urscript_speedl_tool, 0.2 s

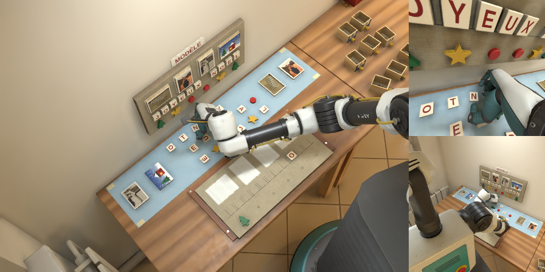R -136 1282 728, -38 93 -3, -7 0 100, 29, tips 16 16 107, 16 78 107, 6 43 74, -10 40 66, -22 39 60. Base. Camera 1298, -7 88 47, 100 8 0

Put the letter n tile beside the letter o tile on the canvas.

speedl(in_tool([-0.006, -0.002, 0.028, 0.00, 0.00, 0.00]), a=5)
rq_move(190)
set_thumb([0.005, 0.025, -0.005])
set_index([0.005, -0.025, 0.000])
set_middle([0.000, 0.000, 0.000])
set_ring([0.000, 0.000, 0.000])
set_little([0.000, 0.000, 0.000])
set_base([0.000, 0.000, 0.00])
